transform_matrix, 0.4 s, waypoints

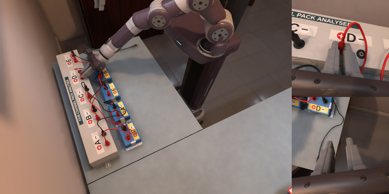R 416 -337 259, 31 14 -94, 41 -91 0, 25. L 625 -48 106, 82 1 -57, 1 -100 -1, 11. Base. Camera 614 655 870, -24 -49 -84, -90 43 0
right matrix: 0.859 0.407 0.311 0.416 0.381 -0.914 0.141 -0.337 0.342 -0.003 -0.940 0.259; gripper: 0.025
left matrix: 0.565 0.006 0.825 0.625 -0.003 -1.000 0.010 -0.048 0.825 -0.008 -0.565 0.106; gripper: 0.011
base: 0.000 0.000 0.000

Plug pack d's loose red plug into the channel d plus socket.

right matrix: 0.859 0.407 0.312 0.416 0.382 -0.914 0.141 -0.337 0.342 -0.002 -0.940 0.259
left matrix: 0.582 0.006 0.813 0.625 -0.004 -1.000 0.010 -0.048 0.813 -0.009 -0.582 0.106; gripper: 0.025
